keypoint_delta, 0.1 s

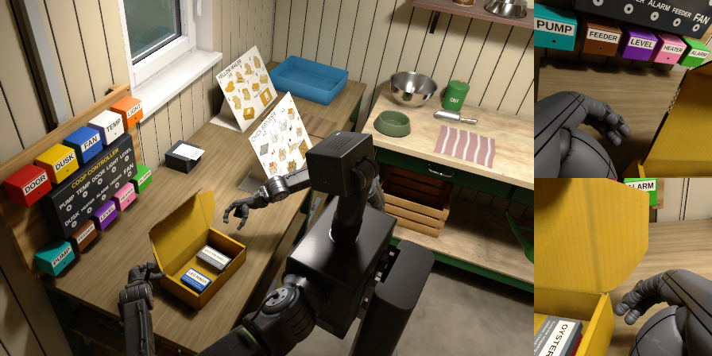R -50 1104 1070, -37 72 -59, -78 11 62, 46, tips 13 10 104, 20 69 105, 5 69 105, -8 34 55, -18 33 50. L -262 1036 798, 47 55 69, 88 -23 -41, 48, tips 12 -9 105, 20 -70 105, 5 -70 105, -8 -34 55, -18 -32 50. Base. Camera 1210, 4 64 77, 100 -6 0

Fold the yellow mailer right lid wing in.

R502470556494478482490487489t500499500i500500500m500501500r500500501l500500501 L535524506486534482494522482t500500500i500500500l500500499 B500500500
